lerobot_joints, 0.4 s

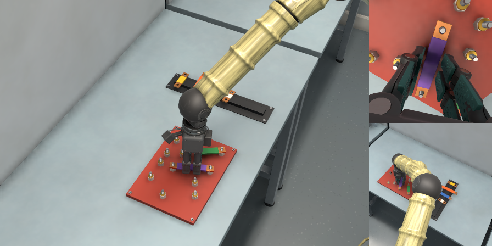R joints 111 -16 44 73 -46 -53 36, 731 297 45, 0 0 -100, 48 -88 0, 29. Torso joints 709. Base. Camera 204 1202 1289, 37 -59 -72, -83 -55 3
{"j1.pos": 110.9, "j2.pos": -16.3, "j3.pos": 44.0, "j4.pos": 72.8, "j5.pos": -46.4, "j6.pos": -52.8, "j7.pos": 36.4, "grip.pos": 26, "t1.pos": 708.9, "forward.pos": 0.0, "left.pos": 0.0, "turn_left.pos": 0.0}

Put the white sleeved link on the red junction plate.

{"j1.pos": 111.9, "j2.pos": -16.0, "j3.pos": 44.5, "j4.pos": 73.1, "j5.pos": -45.8, "j6.pos": -53.4, "j7.pos": 36.2, "grip.pos": 26, "t1.pos": 709.0, "forward.pos": 0.0, "left.pos": 0.0, "turn_left.pos": 0.0}
